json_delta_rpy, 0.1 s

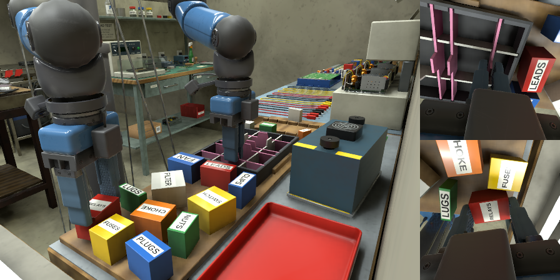R 367 -351 62, 0 0 -100, 25 -97 0, 54. L 440 -75 51, 0 0 -100, -4 -100 0, 10. Base. Camera 699 -567 281, -51 79 -34, 85 53 -3

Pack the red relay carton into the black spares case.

{"right": {"position": {"x": 0.5, "y": 5.8, "z": 14.9}, "rotation": {"roll": 0.0, "pitch": 0.0, "yaw": 1.0}, "grip": 0.55}, "left": {"position": {"x": -0.2, "y": 8.0, "z": 11.9}, "rotation": {"roll": 0.0, "pitch": 0.1, "yaw": 1.9}, "grip": 0.49}}
